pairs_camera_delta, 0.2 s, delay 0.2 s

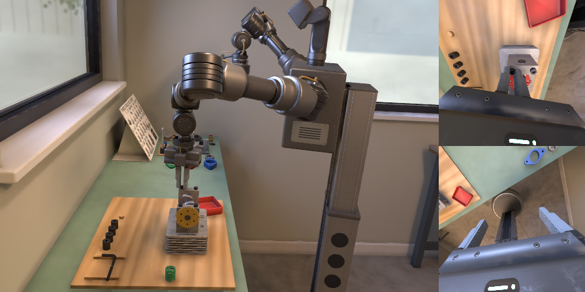R 76 -232 1614, -6 95 30, 22 -28 94, 110. L -121 123 1236, -6 95 30, 98 11 -15, 12. Base. Camera 1533, 6 -95 -30

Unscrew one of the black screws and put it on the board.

R: position x=+0 y=+0 z=+0 | L: position x=+0 y=+0 z=+0 rotation rx=+3.9 ry=-56.6 rz=-17.8 grip=-12 | base forward=+0 left=+0 turn_left=+0.0
